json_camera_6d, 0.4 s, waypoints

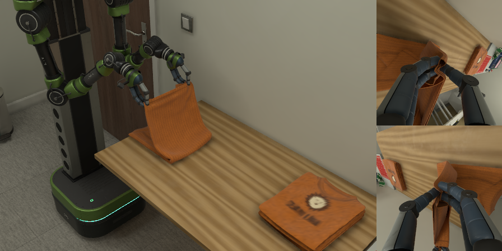R -189 -102 2007, 43 89 17, -62 15 77, 0, tips 0 -8 146, 12 6 147, -12 6 147. L -8 -201 2146, 48 85 22, 69 -21 -69, 0, tips 0 7 146, 12 -7 147, -12 -6 147. Base. Camera 2109, 0 -82 -58
{"right": {"position": [-0.189, -0.102, 2.007], "rotation": [-0.654, 0.433, -0.620, -0.625, 0.153, 0.766], "gripper": 0.000, "thumb": [0.000, -0.008, 0.146], "index": [0.012, 0.006, 0.147], "middle": [-0.012, 0.006, 0.147]}, "left": {"position": [-0.008, -0.201, 2.146], "rotation": [0.536, -0.488, 0.689, 0.692, -0.214, -0.689], "gripper": 0.000, "thumb": [0.000, 0.007, 0.146], "index": [0.012, -0.007, 0.147], "middle": [-0.012, -0.006, 0.147]}, "base": [0.000, 0.000, 0.000]}

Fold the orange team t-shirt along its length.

{"right": {"position": [-0.190, -0.101, 2.008], "rotation": [-0.654, 0.434, -0.619, -0.629, 0.143, 0.764], "gripper": 0.000, "thumb": [0.000, 0.023, 0.127], "index": [0.012, -0.018, 0.134], "middle": [-0.012, -0.018, 0.134]}, "left": {"position": [-0.010, -0.201, 2.148], "rotation": [0.536, -0.489, 0.689, 0.690, -0.216, -0.691], "gripper": 0.000, "thumb": [0.000, -0.023, 0.127], "index": [0.012, 0.017, 0.134], "middle": [-0.012, 0.017, 0.134]}, "base": [0.000, 0.000, 0.000]}
